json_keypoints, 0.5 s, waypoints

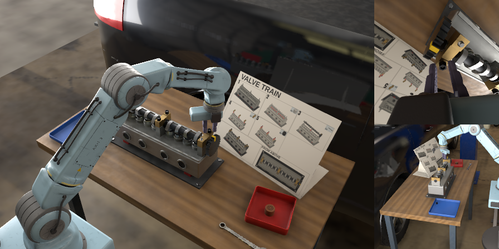R 631 -174 192, 0 0 -100, -70 72 0, 21. Base. Camera -224 -666 1030, 63 44 -64, 57 -82 0
{"arm": {"points": [630.6, -173.7, 311.7, 645.2, -189.0, 191.8, 616.5, -159.6, 191.6]}, "base": [0.0, 0.0, 0.000]}

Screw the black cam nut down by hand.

{"arm": {"points": [633.4, -162.4, 311.7, 652.8, -156.9, 191.7, 614.3, -169.4, 191.8]}, "base": [0.0, -0.7, 0.000]}
